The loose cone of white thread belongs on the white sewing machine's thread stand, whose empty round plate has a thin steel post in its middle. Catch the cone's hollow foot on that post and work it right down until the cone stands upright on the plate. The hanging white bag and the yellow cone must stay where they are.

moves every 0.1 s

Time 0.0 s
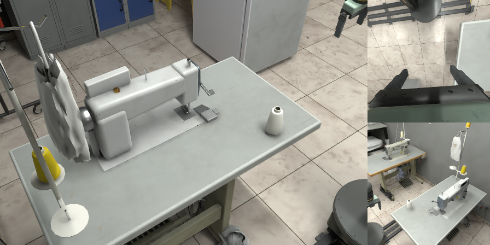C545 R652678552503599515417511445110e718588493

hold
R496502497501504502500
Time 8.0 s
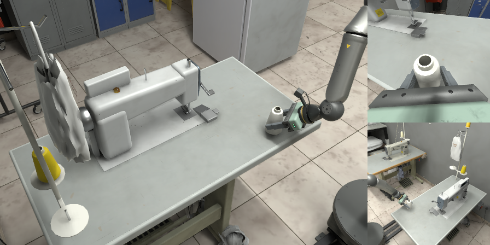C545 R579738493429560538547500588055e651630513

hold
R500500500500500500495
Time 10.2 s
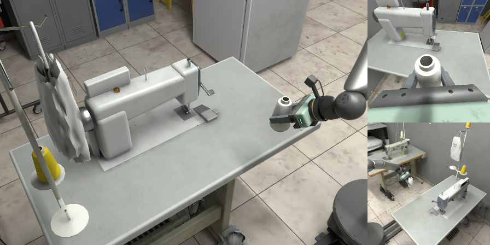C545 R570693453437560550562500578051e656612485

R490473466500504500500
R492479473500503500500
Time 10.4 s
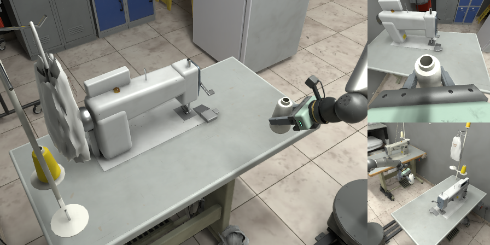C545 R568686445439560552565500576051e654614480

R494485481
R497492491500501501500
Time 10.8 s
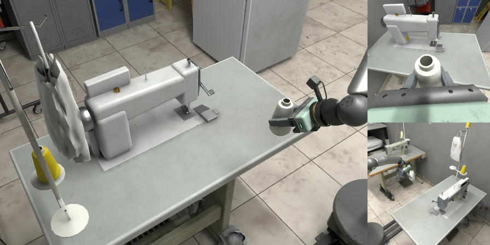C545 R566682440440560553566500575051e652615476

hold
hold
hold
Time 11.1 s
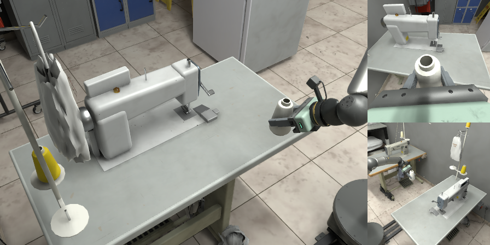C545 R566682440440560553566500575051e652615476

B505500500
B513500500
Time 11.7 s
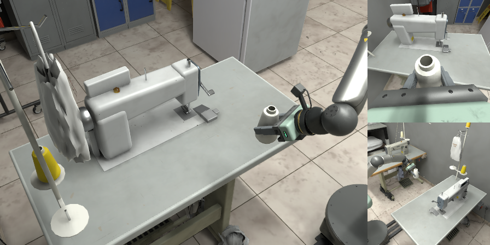C545 R552682431440560553566500575051e641615468

R499500500 B553499500
B558500500
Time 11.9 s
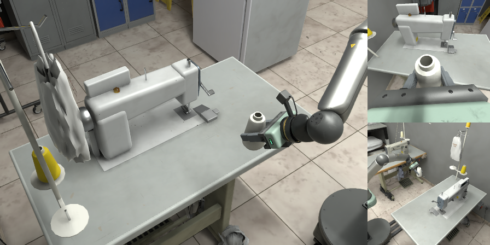C545 R542682424440560553566500575051e631615462

B563500499
B566500499
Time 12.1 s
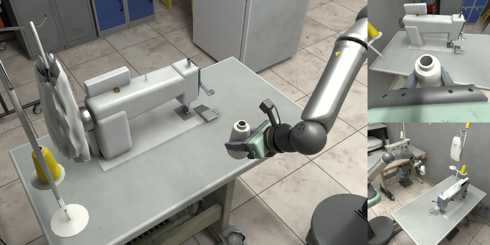C545 R530682416440560553566500575051e620615454

B567499500
B567499500
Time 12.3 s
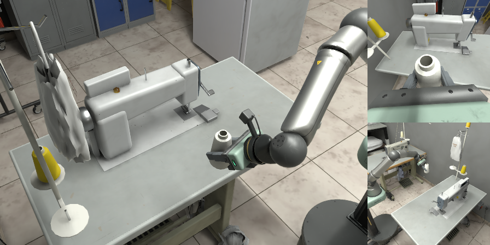C545 R518682408440560553566500575051e607615446

B567500500
B564500500
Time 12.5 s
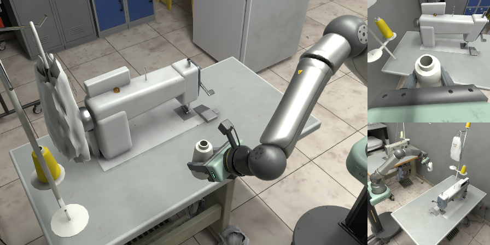C545 R505682399440560553566500575051e595615437

B561500500
B556500500
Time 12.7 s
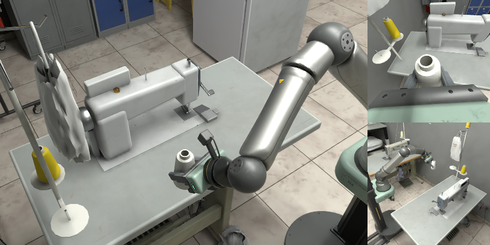C545 R497682394440560553567500575051e584615429

B551499500
B544499500
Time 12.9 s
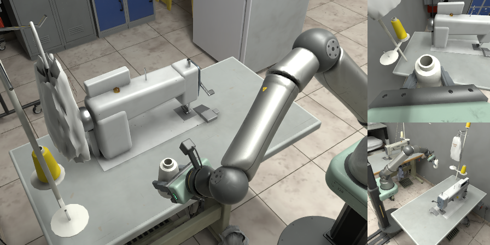C545 R485682386440560553567500575051e574615423

B536500499
B528500500
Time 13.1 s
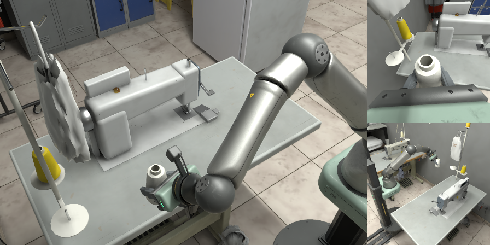C545 R479682382440560553567500575051e567615418

B519500500
B510500500
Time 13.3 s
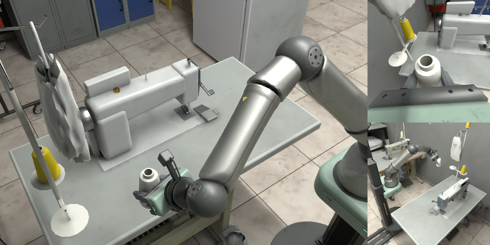C545 R476683380440560553567500575051e563615416

hold
hold
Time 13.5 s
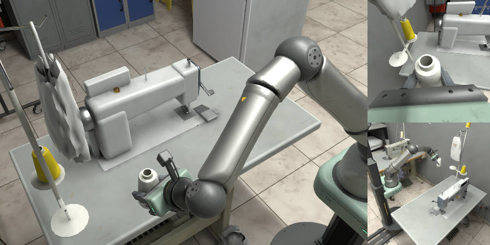C545 R476682380440560553567500575051e562615415

hold
hold
hold
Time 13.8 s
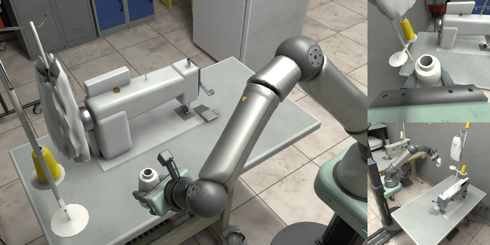C545 R476682380440560553567500575051e563615415

R489499493501497501500
R476499486502494503500
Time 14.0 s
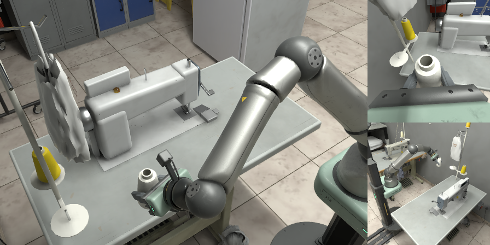C545 R474682379439559553565500576051e562616415

R466500480502492504500
R460499477502491505500e482521486
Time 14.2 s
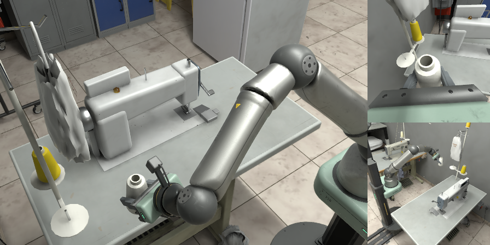C545 R467682374434556550561501579051e559619412

R458499475503490505500e482524485
R457499476503490505500e484524483
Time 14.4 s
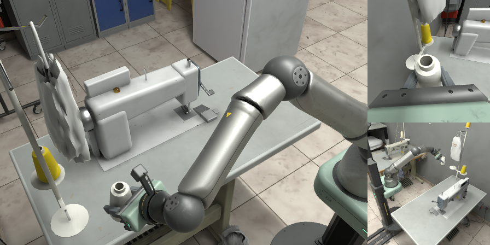C545 R457682369429553546555501583051e555625408

R458498480504491505500e485524483
R457499486504492505500
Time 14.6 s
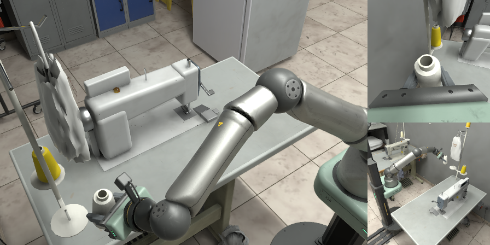C545 R448682364424549543549500587051e551630404

R459500496502495504500
R463499505501498503500
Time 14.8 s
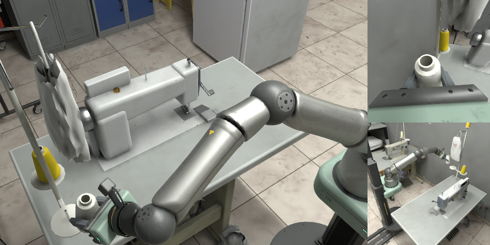C545 R439682363421547541546500589051e548636401

R470499512
R476499516
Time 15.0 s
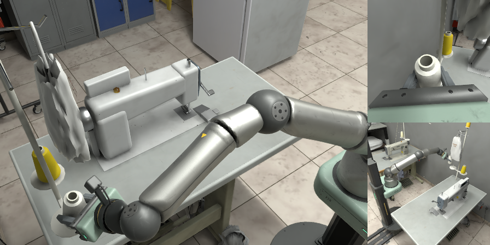C545 R432682365421545541546500589051e546640399

R480499518
R484502515
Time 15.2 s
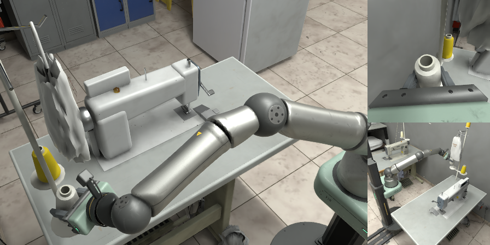C545 R427682369421545541546500589051e545642400

R488507510499500498500
R492512507498500496500
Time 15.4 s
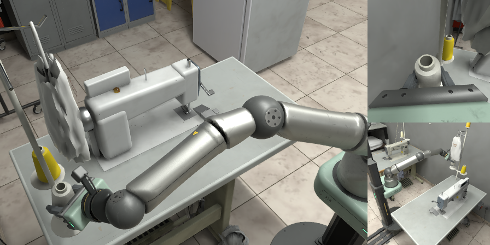C545 R425683372421547540546500589051e544645400

R495515503497500495500e494514502
R497518502497500494500
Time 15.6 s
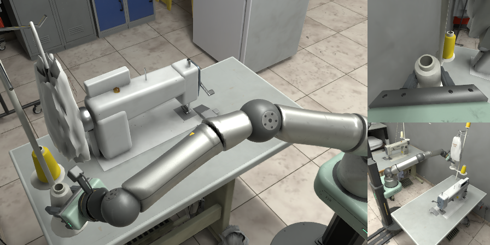C545 R423687373423551539546500589051e543648400

R498520502496500493500
R498519501496500493500
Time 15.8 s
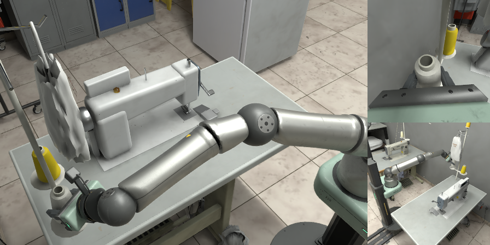C545 R423691373426556538546500589051e542651400

R499515500498500495500
R500511500
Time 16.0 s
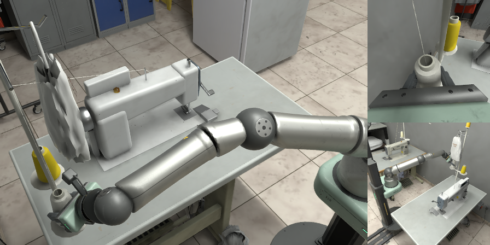C545 R422695373429560537546500589051e541653399

R500505500
hold
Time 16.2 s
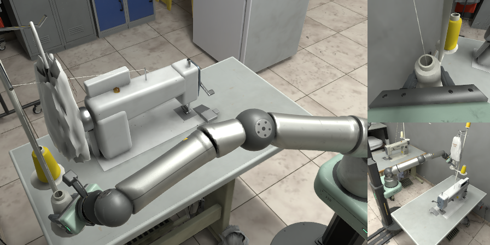C545 R423696373429560537546500589051e541654399

hold
R500502500500500500540
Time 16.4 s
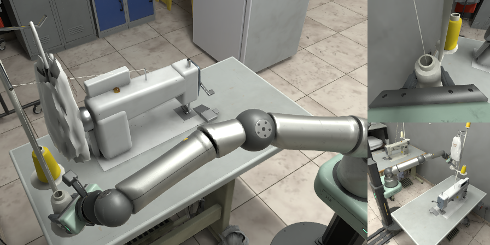C545 R423696373429560537546500589051e541654399

R500502500500500500540
R499501501500500500540
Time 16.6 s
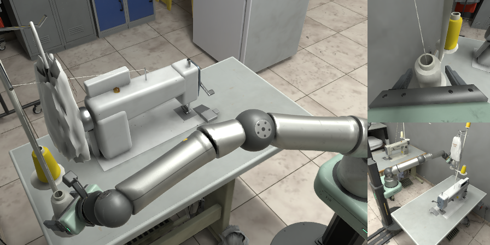C545 R423696373429560537546500589091e541654399

hold
R500500500
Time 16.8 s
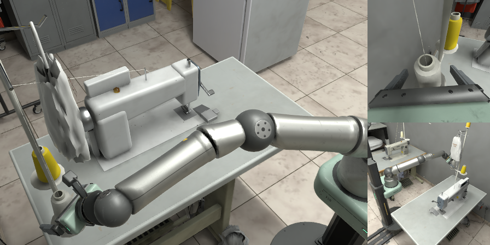C545 R422696373429560537546500589109e541654399

hold
R502499499
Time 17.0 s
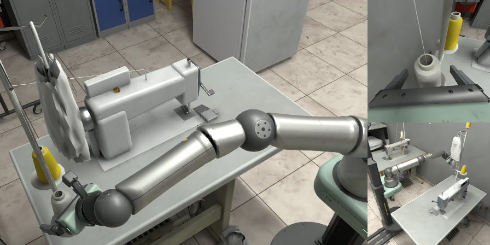C545 R422696373429560537546500589109e541654399

R510499495
R520499490
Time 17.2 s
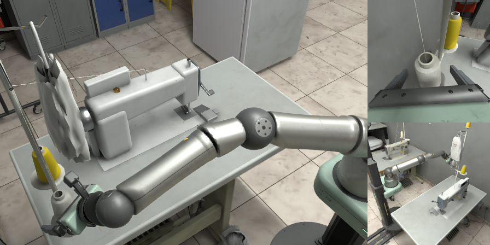C545 R424696372429560537546500589109e541652400

R530498485
R537498480e510475510
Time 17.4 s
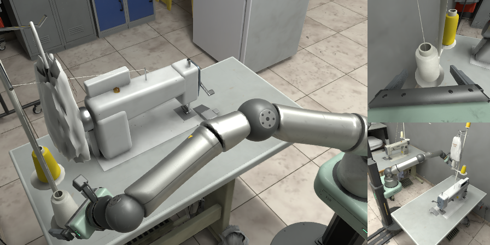C545 R431696369428559537546500589109e543646402

R540497479
R538498481
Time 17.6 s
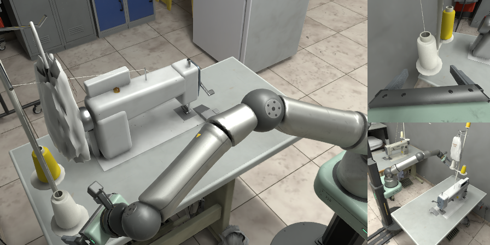C545 R439695365428559537545500589109e545641404

R530498485
R520499489
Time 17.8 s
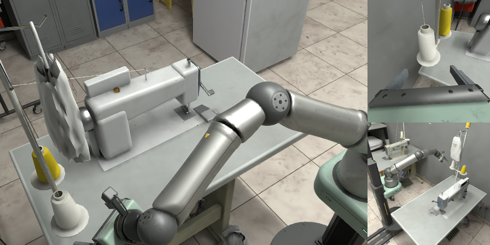C545 R447695361428559537546500589109e548637404

R510500494
hold
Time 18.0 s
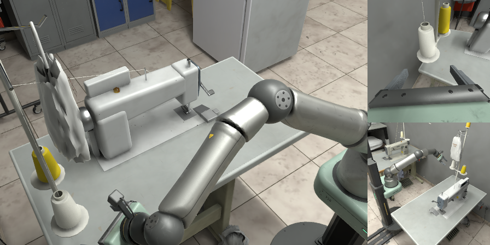C545 R449694360428559537546500589109e548635404

hold
hold
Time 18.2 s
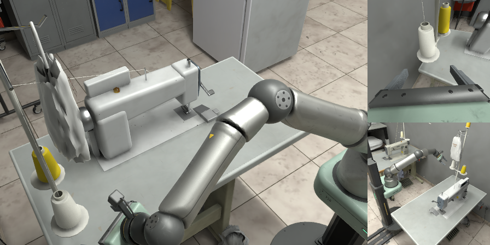C545 R449695360429560537546500589109e548635403

hold
hold
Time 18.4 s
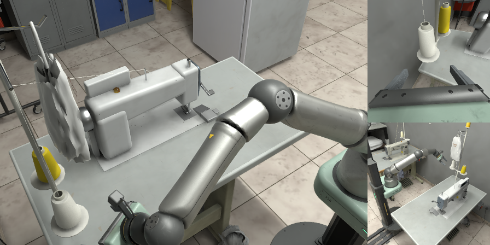C545 R449695360429560537546500589109e548635403

hold
hold
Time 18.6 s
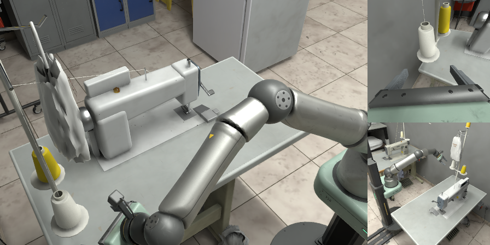C545 R449695360429560537546500589109e548635403

hold
hold
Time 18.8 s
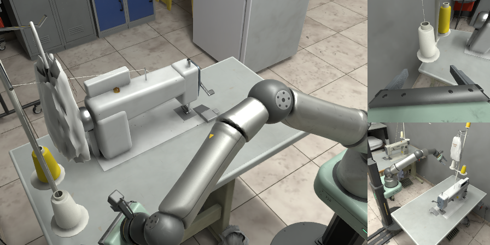C545 R449695360429560537546500589109e548635403

done
